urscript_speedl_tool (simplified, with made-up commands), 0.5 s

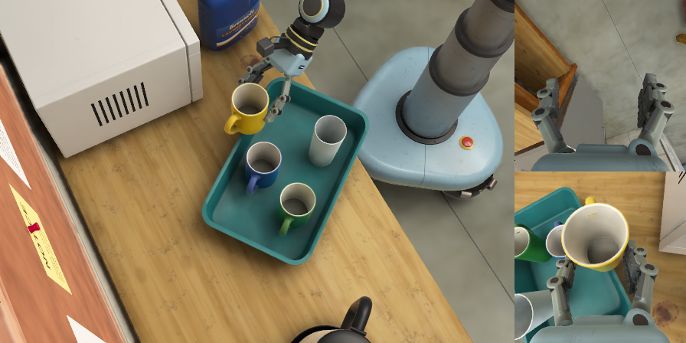R 54 1117 567, -50 69 -53, -64 12 76, 66. L 802 1112 349, 0 100 0, 99 0 -12, 104. Camera 2028, 5 93 36, 100 -5 0

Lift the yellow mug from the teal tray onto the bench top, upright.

right: speedl(in_tool([0.088, 0.102, 0.125, -0.50, 0.08, 0.46]), a=5)
right: rq_move(118)
left: speedl(in_tool([0.000, 0.000, 0.000, 0.00, 0.00, 0.00]), a=5)
left: rq_move(0)
